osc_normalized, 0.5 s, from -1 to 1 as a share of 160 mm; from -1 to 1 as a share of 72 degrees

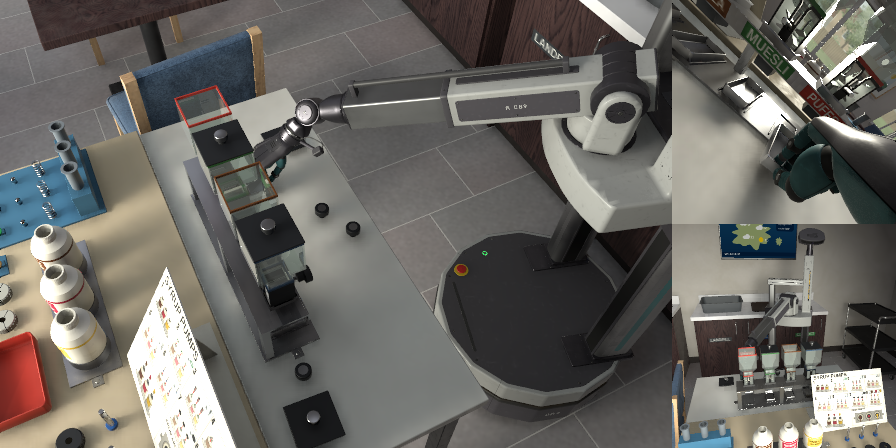R 792 -211 44, 14 -2 -99, 95 29 12, 0, tips 14 41 121, 23 54 121, 6 54 122, -7 29 64, -17 31 57. Base. Camera 777 912 1322, -9 -59 -80, -99 16 -1

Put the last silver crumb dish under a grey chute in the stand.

[0.005, -0.010, -0.057, 0.009, -0.001, -0.005, 1.00, 0.000, 0.000, 0.000, 0.000, 0.000, 0.000, 0.000, 0.000, 0.000, 0.000, 0.000, 0.000, 0.000, 0.000, 0.000, 0.000, 0.000, 0.000]
